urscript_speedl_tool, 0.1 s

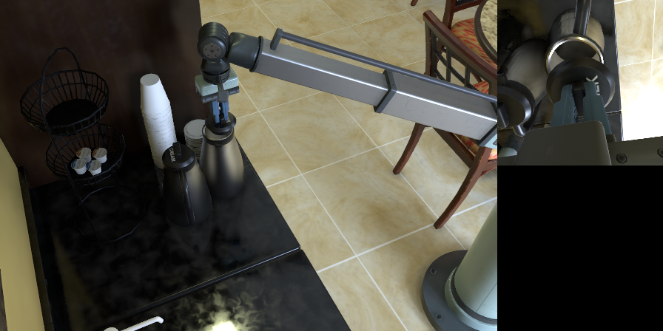R -92 863 939, 0 100 -1, 92 0 39, 13. Camera 1142, -2 75 66, 100 2 0

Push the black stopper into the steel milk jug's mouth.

speedl(in_tool([0.037, -0.004, 0.013, 0.00, 0.00, 0.00]), a=5)
rq_move(254)
